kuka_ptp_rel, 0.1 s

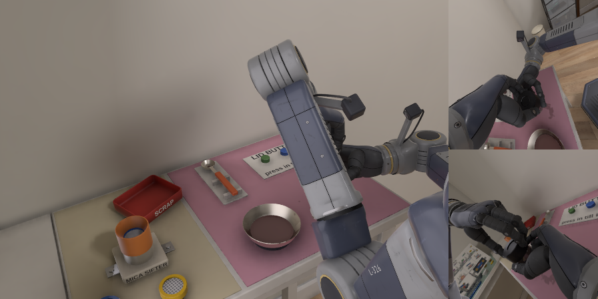R joints -85 29 123 99 62 -94 -10, 409 -32 922, -6 100 -7, 100 6 1, 26, tips 18 16 124, 15 68 123, 7 46 60, -10 42 56, -22 42 51. L joints -27 36 6 99 32 -113 -47, 410 -38 956, 0 0 -100, -7 100 0, 40, tips 34 -21 123, 20 -79 125, 3 -73 125, -10 -43 56, -22 -41 51. Torso joints 575. Base. Camera 87 460 1358, 65 -54 -53, -67 -73 -7

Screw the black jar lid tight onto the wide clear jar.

R: GRIP(11.6)
R: SET_thumb({thumb_x -1.0, thumb_y -28.0, thumb_z 14.0})
R: SET_index({index_x -5.0, index_y 25.0, index_z 17.0})
R: SET_middle({middle_x 0.0, middle_y 0.0, middle_z -1.0})
L: GRIP(24.9)
